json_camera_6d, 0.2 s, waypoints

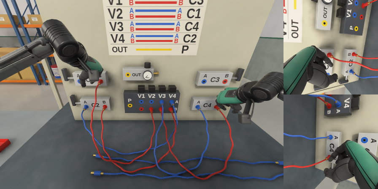R 378 66 519, 57 53 63, -60 -26 76, 11, tips 15 29 124, 15 65 126, 7 44 74, -10 40 66, -22 39 60. L -212 -46 474, -50 56 66, -54 40 -74, 11, tips 15 -29 125, 15 -65 125, 6 -44 74, -10 -41 66, -21 -39 60. Base. Head 0 22. Camera 500, 0 -89 -46
{"right": {"position": [0.378, 0.066, 0.519], "rotation": [-0.567, 0.806, -0.169, -0.599, -0.262, 0.757], "gripper": 0.011, "thumb": [0.015, 0.029, 0.124], "index": [0.015, 0.065, 0.126], "middle": [0.007, 0.044, 0.074], "ring": [-0.010, 0.040, 0.066], "little": [-0.022, 0.039, 0.060]}, "left": {"position": [-0.212, -0.046, 0.474], "rotation": [0.680, 0.726, -0.103, -0.537, 0.398, -0.743], "gripper": 0.011, "thumb": [0.015, -0.029, 0.125], "index": [0.015, -0.065, 0.125], "middle": [0.006, -0.044, 0.074], "ring": [-0.010, -0.041, 0.066], "little": [-0.021, -0.039, 0.060]}, "base": [0.000, 0.000, 0.000], "head": [0.002, 0.383]}

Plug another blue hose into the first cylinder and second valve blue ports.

{"right": {"position": [0.468, 0.115, 0.533], "rotation": [-0.704, 0.710, 0.007, -0.379, -0.384, 0.842], "gripper": 0.012, "thumb": [0.015, 0.028, 0.124], "index": [0.015, 0.065, 0.126], "middle": [0.007, 0.044, 0.073], "ring": [-0.010, 0.040, 0.065], "little": [-0.021, 0.039, 0.060]}, "left": {"position": [-0.217, -0.035, 0.452], "rotation": [0.760, 0.646, 0.069, -0.304, 0.447, -0.841], "gripper": 0.011, "thumb": [0.015, -0.028, 0.124], "index": [0.015, -0.066, 0.125], "middle": [0.006, -0.044, 0.074], "ring": [-0.010, -0.041, 0.066], "little": [-0.021, -0.039, 0.060]}, "base": [0.000, 0.000, 0.000], "head": [0.003, 0.383]}
